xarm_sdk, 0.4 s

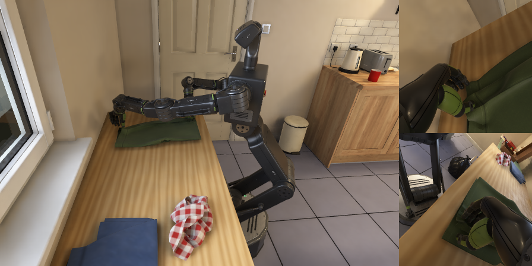R 355 -172 828, 0 0 -100, -50 87 0, 35, tips 15 22 124, 21 72 125, 4 72 125, -12 73 122, -28 75 109. L 692 117 839, 0 0 -100, -73 68 0, 34, tips 15 -22 124, 21 -72 126, 4 -72 125, -13 -72 122, -28 -75 109. Base. Camera -64 1239 1574, 21 -83 -51, -96 -28 5
right.set_servo_cartesian([355.3, -171.8, 828.4, -179.9, 0.2, -150.2])
right.set_gripper_position(309)
right.move_thumb(14.6, 22.0, 124.2)
right.move_index(20.8, 72.0, 125.2)
right.move_middle(4.1, 71.9, 125.1)
right.move_ring(-12.4, 72.6, 121.6)
right.move_little(-27.7, 74.7, 109.2)
left.set_servo_cartesian([692.3, 117.3, 839.5, -179.8, -0.1, -132.9])
left.set_gripper_position(305)
left.move_thumb(14.8, -22.4, 124.3)
left.move_index(21.2, -71.8, 125.5)
left.move_middle(3.8, -71.8, 125.2)
left.move_ring(-12.8, -72.4, 121.5)
left.move_little(-27.7, -74.6, 109.3)
base.move(0.0, 0.0, 0.0)

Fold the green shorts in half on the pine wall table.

right.set_servo_cartesian([359.5, -180.9, 829.9, -179.9, 0.3, -150.2])
right.set_gripper_position(346)
right.move_thumb(14.6, 19.2, 124.2)
right.move_index(20.8, 74.2, 125.3)
right.move_middle(4.1, 74.2, 125.1)
right.move_ring(-12.3, 73.9, 121.6)
right.move_little(-27.7, 76.0, 109.2)
left.set_servo_cartesian([694.5, 109.5, 841.4, -180.0, -0.1, -128.7])
left.set_gripper_position(345)
left.move_thumb(14.8, -19.5, 124.3)
left.move_index(21.2, -73.8, 125.4)
left.move_middle(3.8, -73.3, 125.2)
left.move_ring(-12.8, -74.9, 121.6)
left.move_little(-27.8, -76.7, 109.3)
